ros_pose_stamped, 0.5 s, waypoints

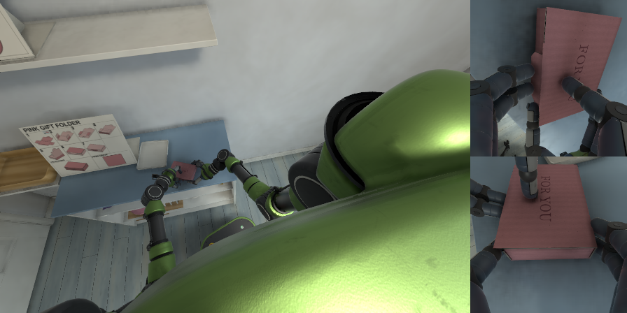R 511 0 21, 56 64 -53, 76 -65 3, 86, tips 0 -52 145, 12 52 146, -12 52 147. L 516 70 40, 29 -27 -92, 67 -63 40, 30, tips 0 23 145, 12 -24 147, -12 -23 147. Base. Camera 86 -32 893, 40 -23 -89, -51 -86 0
right_pose: {position: {x: 0.5108, y: 0.0003, z: 0.0212}, orientation: {x: -0.790, y: -0.373, z: -0.448, w: 0.191}}
right_gripper: {position: 0.0864}
right_thumb: {thumb_x: 0.0000, thumb_y: -0.0516, thumb_z: 0.1453}
right_index: {index_x: 0.0115, index_y: 0.0519, index_z: 0.1463}
right_middle: {middle_x: -0.0115, middle_y: 0.0519, middle_z: 0.1467}
left_pose: {position: {x: 0.5160, y: 0.0697, z: 0.0396}, orientation: {x: 0.898, y: 0.390, z: 0.083, w: 0.187}}
left_gripper: {position: 0.0298}
left_thumb: {thumb_x: 0.0000, thumb_y: 0.0233, thumb_z: 0.1453}
left_index: {index_x: 0.0115, index_y: -0.0236, index_z: 0.1466}
left_middle: {middle_x: -0.0115, middle_y: -0.0235, middle_z: 0.1467}
base: {forward: 0.0000, left: 0.0000, turn_left: 0.000}

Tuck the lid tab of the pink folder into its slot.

right_pose: {position: {x: 0.5107, y: 0.0003, z: 0.0198}, orientation: {x: -0.790, y: -0.373, z: -0.447, w: 0.192}}
right_gripper: {position: 0.0713}
right_thumb: {thumb_x: 0.0000, thumb_y: -0.0326, thumb_z: 0.1453}
right_index: {index_x: 0.0115, index_y: 0.0387, index_z: 0.1463}
right_middle: {middle_x: -0.0115, middle_y: 0.0328, middle_z: 0.1467}
left_pose: {position: {x: 0.5217, y: 0.0644, z: 0.0450}, orientation: {x: 0.901, y: 0.396, z: 0.072, w: 0.163}}
left_gripper: {position: 0.0287}
left_thumb: {thumb_x: 0.0000, thumb_y: 0.0235, thumb_z: 0.1454}
left_index: {index_x: 0.0115, index_y: -0.0231, index_z: 0.1465}
left_middle: {middle_x: -0.0115, middle_y: -0.0215, middle_z: 0.1464}
